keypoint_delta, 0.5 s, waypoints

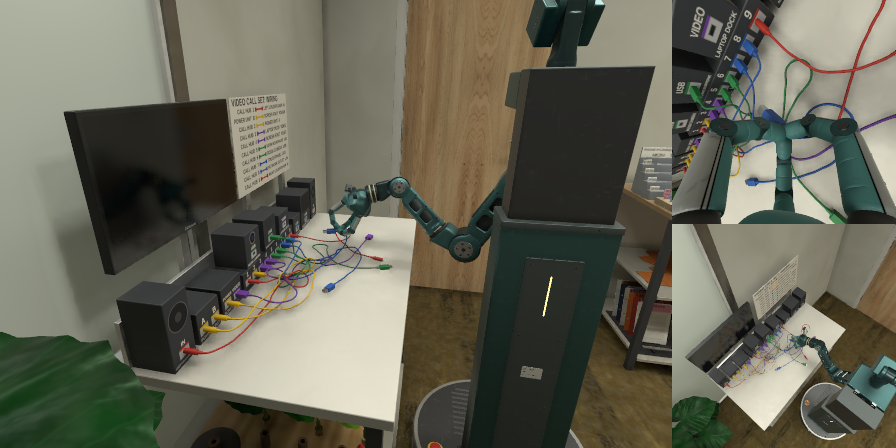R -3 451 1143, -59 81 3, 80 59 -4, 1, tips 0 -6 135, 8 5 138, -9 5 138. Base. Camera 535, 0 35 94, 100 1 0

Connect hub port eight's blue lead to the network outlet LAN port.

R477512552507501528499496524t500508494i483490485m516491486 B500500500
